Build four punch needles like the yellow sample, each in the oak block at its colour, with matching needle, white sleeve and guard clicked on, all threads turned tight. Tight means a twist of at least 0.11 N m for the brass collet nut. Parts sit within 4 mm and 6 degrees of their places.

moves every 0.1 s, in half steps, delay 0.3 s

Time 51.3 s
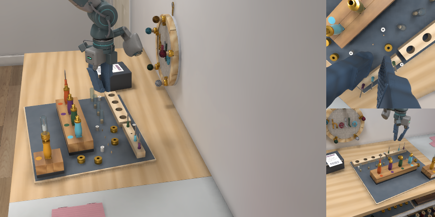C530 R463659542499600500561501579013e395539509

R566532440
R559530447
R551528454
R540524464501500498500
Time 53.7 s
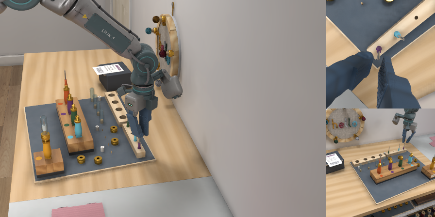C530 R492683517500600500561500579013e416563500

R495508496
hold
R498498499
hold
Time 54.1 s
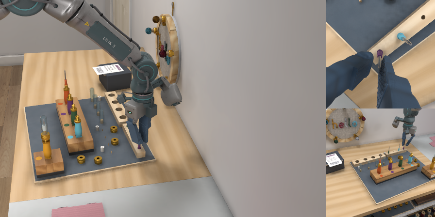C530 R492688517500600500561500579013e417565500

hold
R498498499502500501487
hold
hold
hold
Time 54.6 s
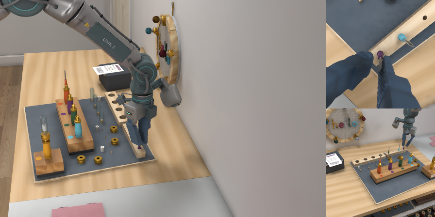C530 R491688517500600500561500579013e417565500

R498496499
hold
R498494499
R498486499
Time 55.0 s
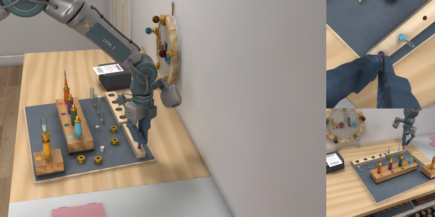C530 R491688517500600501561500579003e417565500

R498476499
R496458501
R490444505
R472434517
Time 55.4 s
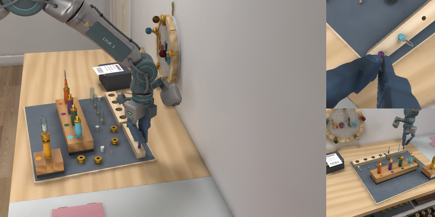C530 R491686517500600501561500579003e416564500

R452434528
R434438539
R421446548
R416454552
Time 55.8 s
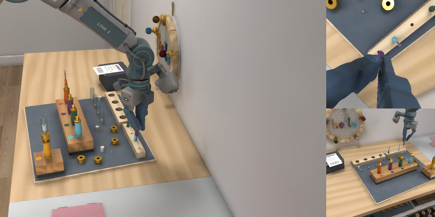C530 R488675519500600501561499579003e412557500

R413460554
R413466554
R413470554
R413472556
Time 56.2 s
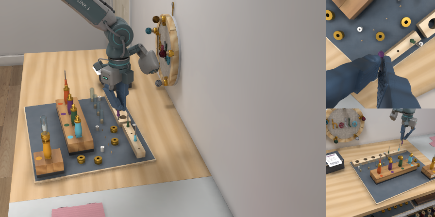C530 R471664530501600500561499579003e401543504

R413472556
R413474554
R416476551
R427480543
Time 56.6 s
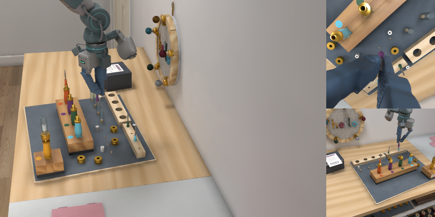C530 R451658544501600500561500579003e386531510

R437486538
R450492529
R460496524
R473500513
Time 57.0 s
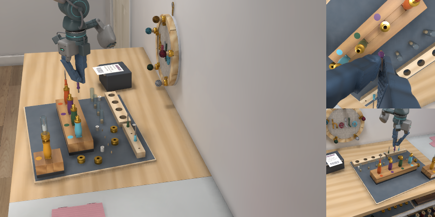C530 R435654554500600500561500579003e376526513

R486504506
hold
hold
hold
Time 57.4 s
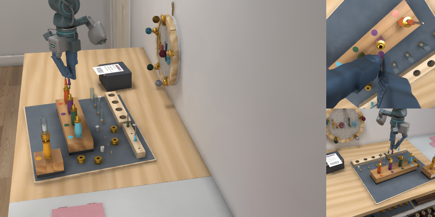C530 R429654558500600500561500579003e373525515

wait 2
R497502497498500499500
R497508497498500501500
R497514497
R499518498
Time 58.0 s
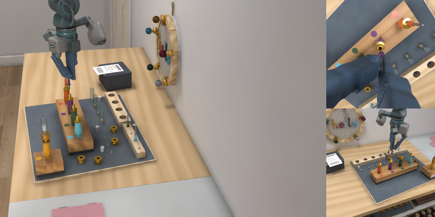C530 R429655558500600500561500579003e373525515

R499518498
R499518498
R497518497
R499518498
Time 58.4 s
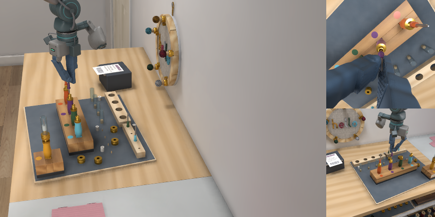C530 R429659558499600499561501579003e375527517

R499512498
R499506498
hold
hold
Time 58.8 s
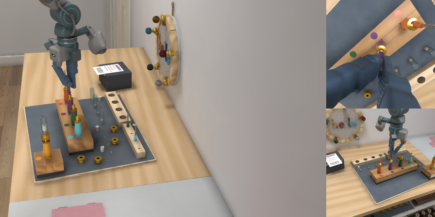C530 R429663558499600499561501579003e377529518

hold
R499498498500500500510
R499498498500500500507
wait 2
R498494499
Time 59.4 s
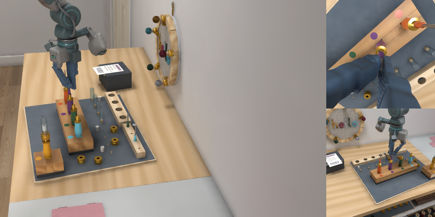C530 R429664558499600499561501579003e378529519

R498486499
R499472502
R500456500
R502450501
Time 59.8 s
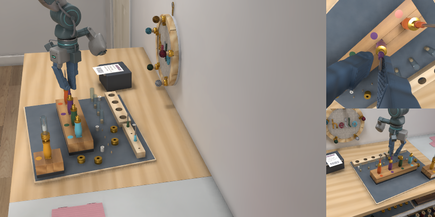C530 R429663558499600499561501579013e378529519

R502452499
R512464495
R528478491
R549496489
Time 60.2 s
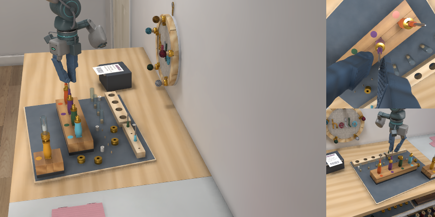C530 R429655559499600499561501579013e373525515

R567512486
R580526484
R585534481
R587540482501502498500
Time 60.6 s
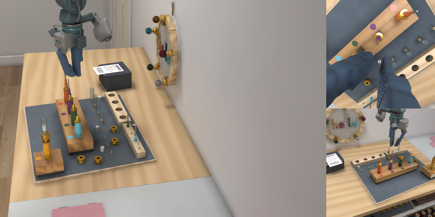C530 R437652557499600499561501579013e379528515

R587542482
R584544483
R580542484
R571540485
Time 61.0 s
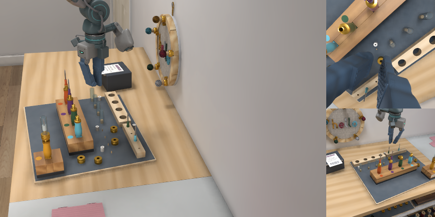C530 R456660554498600499561502579013e392539516

R560536486
R547530489
R536526492503500497500
R523520494
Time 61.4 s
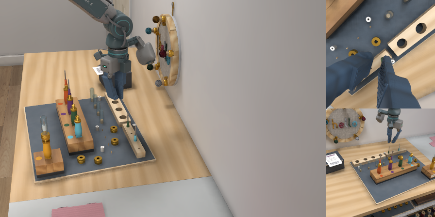C530 R473670551498600499561502579013e403552516

R510514495501500498500
R503506497
hold
hold
